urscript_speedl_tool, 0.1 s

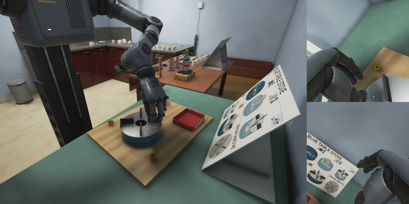R 70 -133 504, 0 100 0, 83 0 -56, 96, tips 17 -13 122, 29 106 123, 6 107 125, -18 107 121. L -9 297 446, 1 100 1, -49 0 87, 20, tips 17 -29 123, 25 -66 124, 6 -66 124, -13 -40 66. Camera 424, 0 47 88, 100 1 0

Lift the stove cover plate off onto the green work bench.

speedl(in_tool([-0.001, 0.000, 0.000, 0.00, 0.00, 0.00]), a=5) # right
rq_move(0) # right
set_thumb([0.000, 0.000, 0.000]) # right
set_index([0.000, 0.000, 0.000]) # right
set_middle([0.000, 0.000, 0.000]) # right
set_ring([0.000, 0.000, 0.000]) # right
speedl(in_tool([-0.041, 0.118, 0.013, 0.01, -0.01, 1.04]), a=5) # left
rq_move(223) # left
set_thumb([0.008, -0.079, -0.021]) # left
set_index([-0.001, 0.037, -0.011]) # left
set_middle([0.000, 0.035, -0.012]) # left
set_ring([0.000, 0.000, -0.014]) # left
